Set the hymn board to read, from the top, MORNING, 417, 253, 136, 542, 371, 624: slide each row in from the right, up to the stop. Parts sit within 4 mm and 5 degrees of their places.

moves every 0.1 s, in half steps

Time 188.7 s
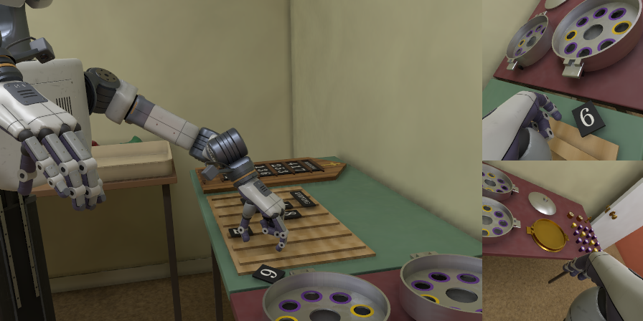C515 R442542386500600500590500457096t515488623i521606624m504606625r487607622l472604602e354540378 L507608482491599505413490549043t515493619i515413620m506456574r490460566l479461560e474572575

L518544422501510498500
L512548456
L506540482498502499500
L501526498
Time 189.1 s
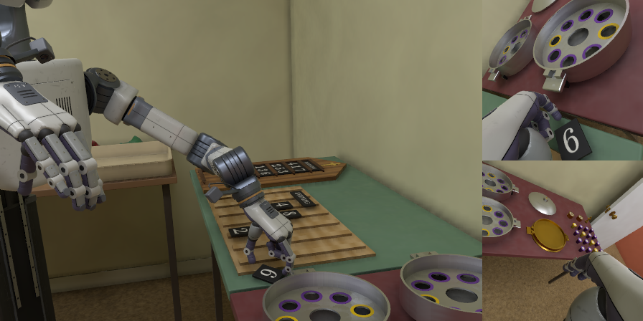C515 R442542386500600500590500457096t515488623i521606624m504606625r487607622l472604602e354540378 L509616474491599506415489552043t515493619i515413620m506456574r490460566l479461560e473575564

hold
hold
hold
L500512500t501498497i500505494
L500524500501502498500t501495492i500505493
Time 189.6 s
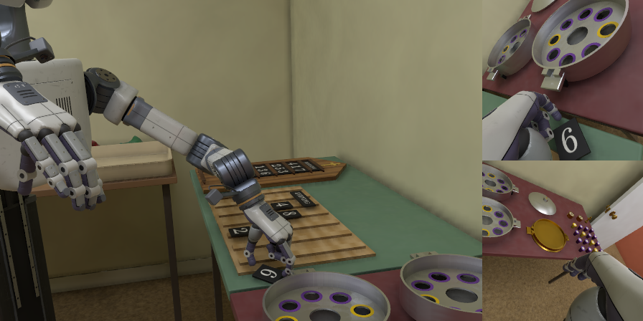C515 R442542386500600500590500457096t515488623i521606624m504606625r487607622l472604602e354540378 L509617474492599506415490552041t515492619i515415619m506456574r490460566l479461560e473575565

L500528500t500496492i500505492
L500520500t500496493i501504493
L499512502t501496494i501504495
L499508502t500499500i500501499
